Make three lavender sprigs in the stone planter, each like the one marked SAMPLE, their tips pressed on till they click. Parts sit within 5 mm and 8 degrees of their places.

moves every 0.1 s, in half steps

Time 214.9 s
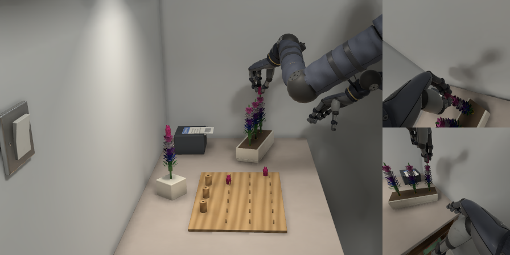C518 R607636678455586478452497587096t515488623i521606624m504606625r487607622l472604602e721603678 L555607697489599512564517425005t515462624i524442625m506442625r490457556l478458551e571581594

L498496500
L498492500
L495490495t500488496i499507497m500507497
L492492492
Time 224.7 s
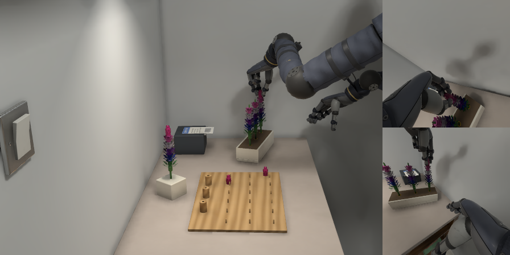C518 R607636678455586478452497587096t515488623i521606624m504606625r487607622l472604602e721603678 L556610698497600505564506424008t515464624i524441625m506441625r490457556l478458551e571579597

Lt500503500i500497500m500497500
hold
Lt500502500r500501502l500502502
L500494500t500502500m500499500r500501504l500501503
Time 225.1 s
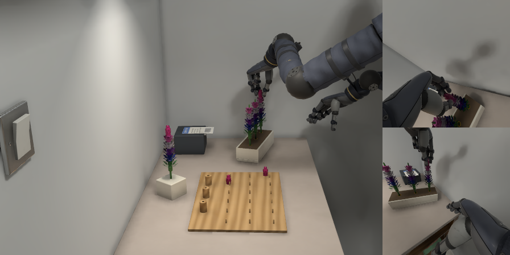C518 R607636679455586478452497587096t515488623i521606624m504606625r487607622l472604602e721603678 L556610698497600505564506424015t515468624i524438625m506438625r490457556l478458551e571579597

L500472500r500503505l501502506
L500450492m501499500r500501506l500501504
L498450464500490500500i500499501l500500503
L495464429500478502500r500499503l500500502
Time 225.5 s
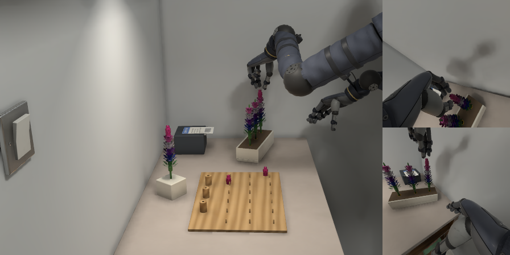C518 R607636679455586478452497587096t515488623i521606624m504606625r487607622l472604602e721603679 L556603696497600505565506424017t515469624i524438625m506437625r490460563l478460556e569577596

L493490405501472504500r500500502
L493514395501468504500r500500502l500500501e495526423
L493530393501466504500l500500501
L493538395501466504500r500500501
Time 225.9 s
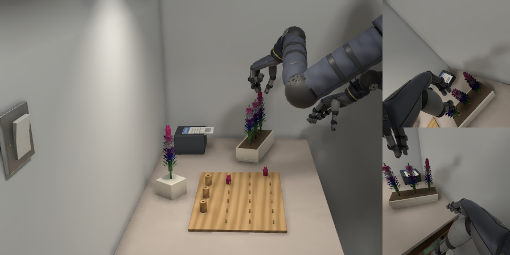C518 R607636678455586478452497587096t515488623i521606624m504606625r487607622l472604602e721603679 L554602676492600506580510441017t515469624i524437626m507437625r490460565l478460558e568583580

L494550399500468502500
L493558403500472502500l501501501
L494564407498476502500e523524419
L495570413498478502500e525520421
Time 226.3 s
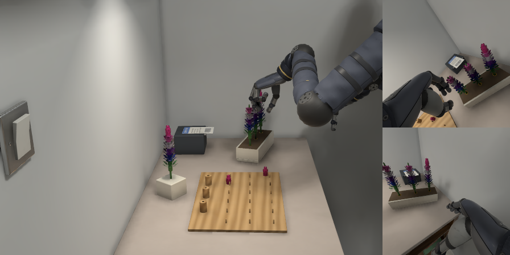C518 R607636678455586478452497587096t515488623i521606624m504606625r487607622l472604602e721603679 L552615652489599505592512462017t515469624i524437626m507437625r490460566l479461560e573590561

L494574417500478502500e533520425
L494576419500478502500e535518429
L495578421501478504500e537514434
L496578425501478504500e538510442
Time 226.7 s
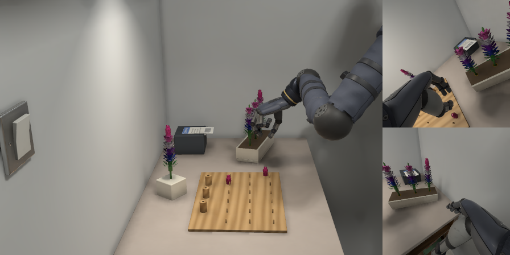C518 R607636678455586478452497587096t515488623i521606624m504606625r487607622l472604602e721603679 L551631634486599503596514478017t515469624i524437626m507437625r490460566l479461560e580594545

L495578433500480502500e535510453
L497574448500484502500e530510467
L500558471
L500536492
